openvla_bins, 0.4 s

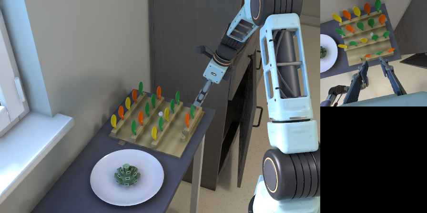R 147 -31 1348, -30 66 69, 39 -57 72, 41. Base. Camera 968, 0 -78 -62

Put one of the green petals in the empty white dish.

129 145 167 144 106 156 76 128 128 128
